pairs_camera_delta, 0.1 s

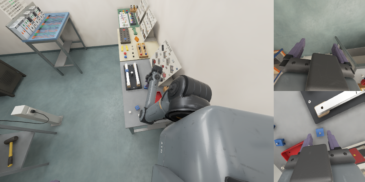R 98 -72 900, -29 45 84, 10 -86 49, 52. L -469 561 491, 0 50 87, 22 -85 49, 94. Base. Head -77 60. Camera 1673, 0 -50 -87

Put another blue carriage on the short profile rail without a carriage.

R: position x=+0 y=+1 z=+2 rotation rx=-0.1 ry=+0.0 rz=+0.0 | L: position x=+0 y=+0 z=+0 | base forward=+0 left=+0 turn_left=+0.0 | head pan=+0.1 tilt=+0.0
